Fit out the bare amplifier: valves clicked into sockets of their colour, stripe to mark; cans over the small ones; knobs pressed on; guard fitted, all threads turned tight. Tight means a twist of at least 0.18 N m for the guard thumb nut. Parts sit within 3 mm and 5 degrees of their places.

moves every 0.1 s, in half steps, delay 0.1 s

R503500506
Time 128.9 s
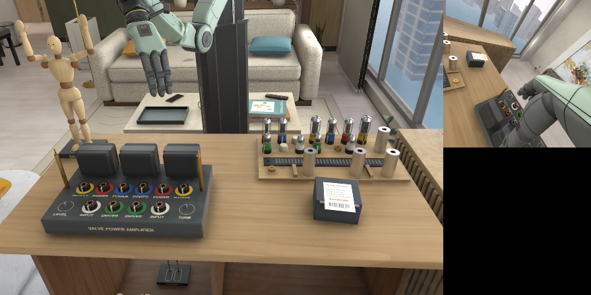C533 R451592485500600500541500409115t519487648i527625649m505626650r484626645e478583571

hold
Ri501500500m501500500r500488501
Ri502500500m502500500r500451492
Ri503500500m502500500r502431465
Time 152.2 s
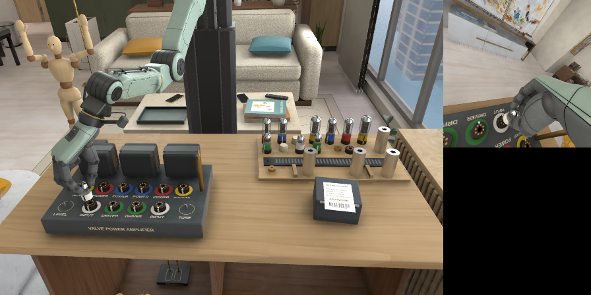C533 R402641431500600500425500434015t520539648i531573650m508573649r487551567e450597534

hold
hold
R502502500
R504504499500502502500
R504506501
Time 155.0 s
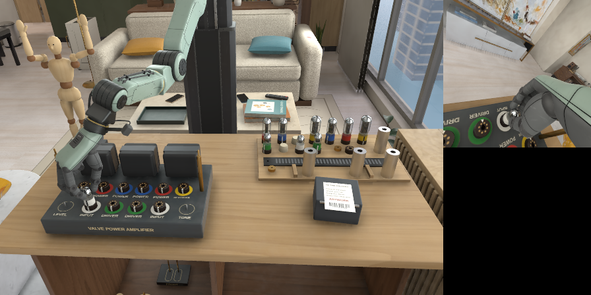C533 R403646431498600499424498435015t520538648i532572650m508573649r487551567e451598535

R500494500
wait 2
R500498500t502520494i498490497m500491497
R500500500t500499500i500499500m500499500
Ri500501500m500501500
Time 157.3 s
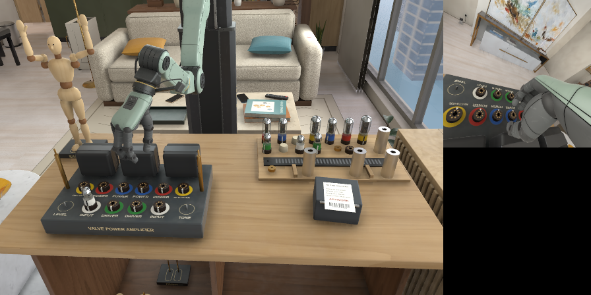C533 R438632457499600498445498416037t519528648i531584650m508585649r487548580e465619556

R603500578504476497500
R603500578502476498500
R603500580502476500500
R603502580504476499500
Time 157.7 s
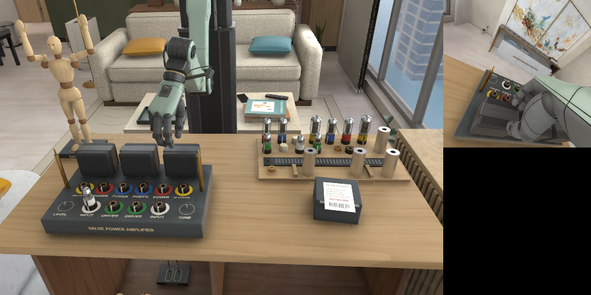C533 R461632474499600498461498408037t519528648i531584650m508585649r487548580e472627570

R603502578504476497500
R603504578502476498500
R603504578502476500500
R603504578504476499500
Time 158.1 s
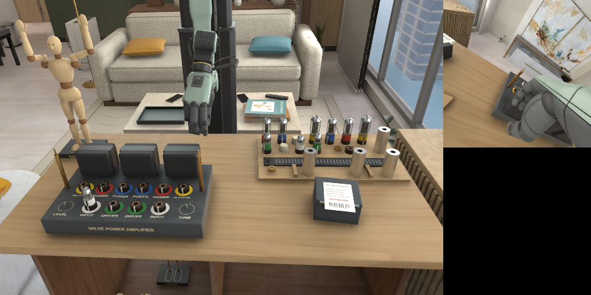C533 R483632491499600499478498402037t519528648i531584650m508585649r487548580e478632584

R603504578504476497500
R603506578502476498500
R603508580502476498500
R603510580502476498500
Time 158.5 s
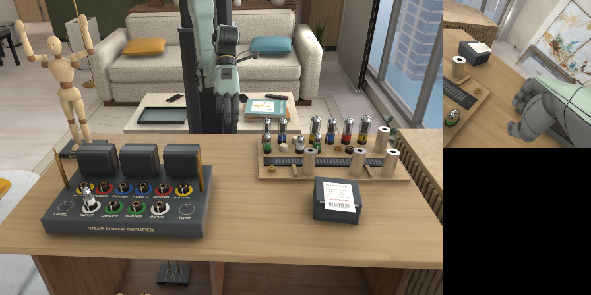C533 R506633508499600499496499400037t519528648i531584650m508585649r487548580e480634596

R601514578502476498500
R598518575504476499500
R591524568504480499500
R564530549502486498500
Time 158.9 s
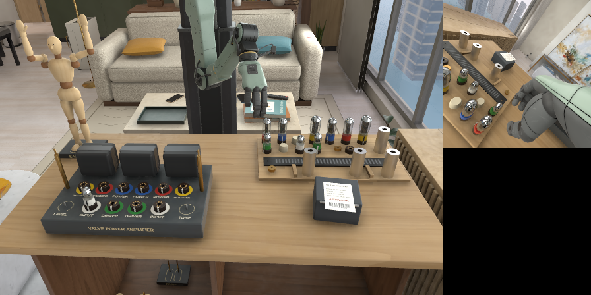C533 R527636524499600499513499401037t520528648i531584650m508585649r487548580e479635604

R538534529502490498500
R517522513
hold
hold
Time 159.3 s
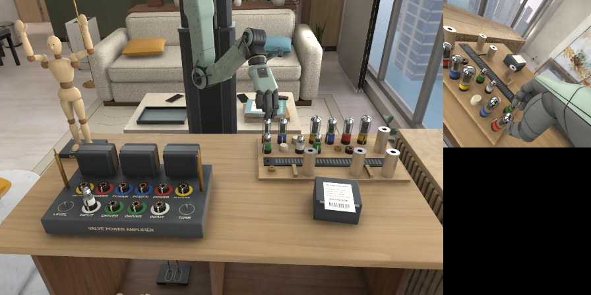C533 R535641530499600500519500402037t520528648i531584650m508585649r487548580e477635608

hold
R500518502
R500534502t500501500i500499500m500499500
R500538500t500504500i500496500m500496500
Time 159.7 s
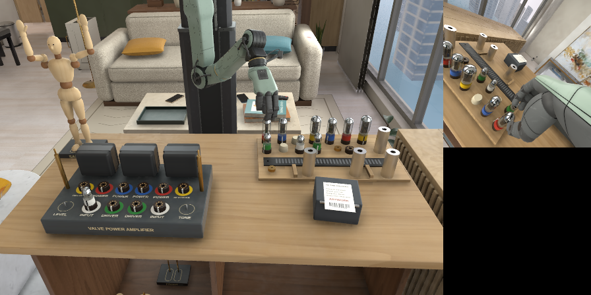C533 R535644530500600500519500402037t520528648i531584650m508584649r487548580e476635609

R500534500i500496500
R500526500t500503500i500496500m500496500
R500516500t500503500i500496500m500496500
R500508500i500496500m500496500
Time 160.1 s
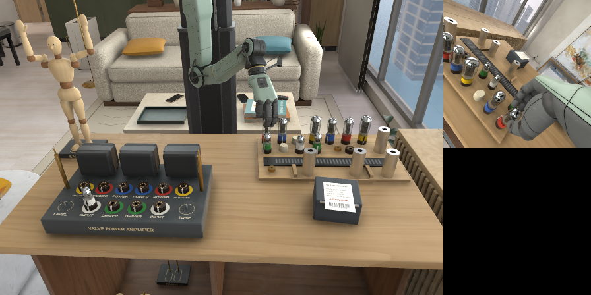C533 R535651530500600500519500402029t520532648i531580650m508580649r487548580e473635612

Rt500503500i500496500m500496500
Rt500498500i500498500m500501500
Rt501513497i499494498m500495498r500500498
Rt503528491i498488496m500488495r500500496
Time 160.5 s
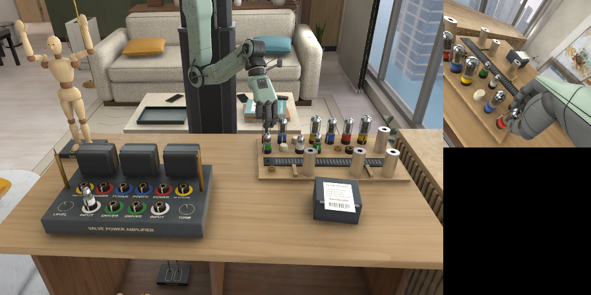C533 R535651530500600500519500402026t520532648i531576650m508578649r487548580e472635613

Rt504539485i497483494m499483493
Rt504536485i497482493r500500496
Rt504536485i497480493m499482492r500500497
Rr500500497
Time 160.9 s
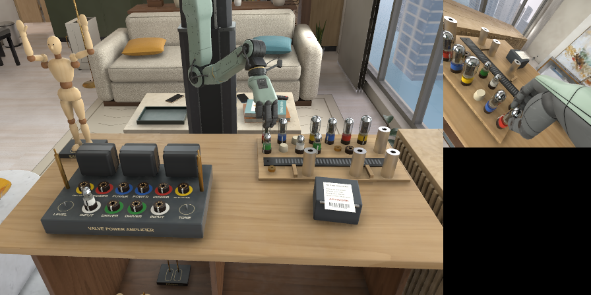C533 R535651530500600500519500402021t520536648i530576650m507576649r487548575e472635613

Rr500501497
hold
Rr500501497
hold
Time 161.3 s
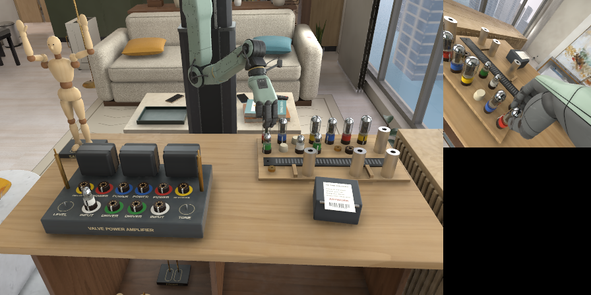C533 R535651530500600500519500402021t520537648i530576650m507576649r487549571e472635613

R500496500r500501497
R500482500
R496464499
R479454488500506500500t503536485r500501499
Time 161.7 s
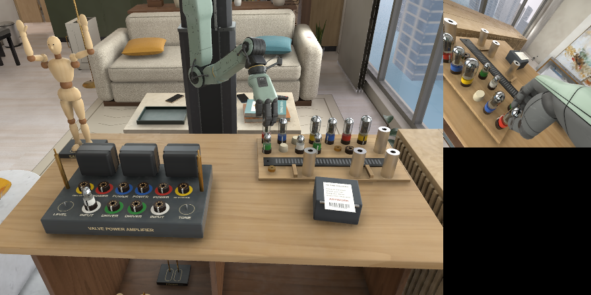C533 R535648530500600500519500402021t520537648i530576650m507576649r487550568e473635612

R459452475500514500500
R433452458500522502500
R412454444500530502500
R400456438500532502500
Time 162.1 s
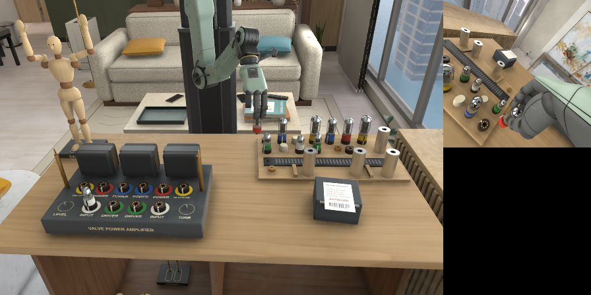C533 R523638523500600500506500400021t520537648i530576650m507576649r486551567e477635608

R398460438501534504500
R396460439499534504500
R396462437497534505500
R396464437494534503500
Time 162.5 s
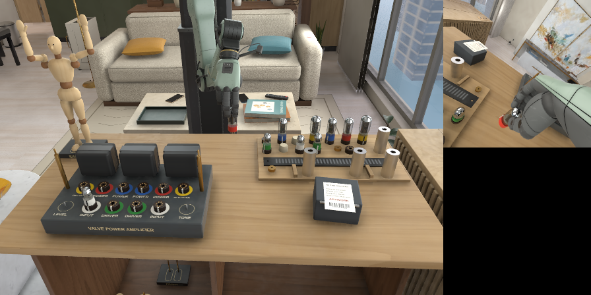C533 R501629510499600500481500402021t520537648i530576650m507576649r486551567e481634597

R396466437494534503500
R396466439494532503500
R396466437492532502500
R396466437492534502500
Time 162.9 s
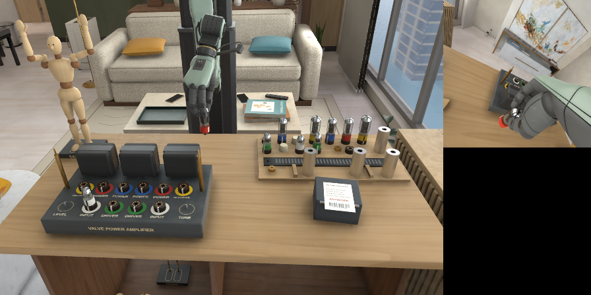C533 R478621496498600497458497410021t520537648i530576650m507576649r486551567e480631583

R396466437494536501500
R397470432496536501500
R396476428498538500500
R398486424500540498500
